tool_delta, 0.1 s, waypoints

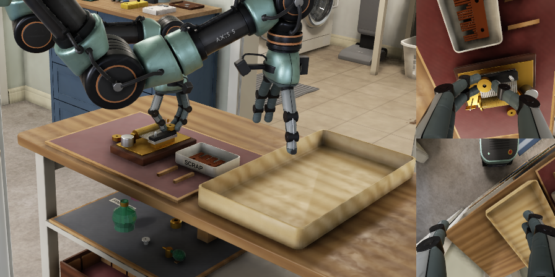R 139 436 1148, 0 100 0, -26 -1 97, 126, tips 0 -75 146, 12 74 147, -12 74 147. L -72 614 1619, 0 100 0, -83 0 -56, 17, tips 0 18 145, 12 -16 147, -12 -17 147. Base. Camera 693, 1 37 93, 100 -4 0

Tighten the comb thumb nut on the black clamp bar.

R500500500500500499500 L498500499500500580486t500489496i500509497m500508498 B499501500
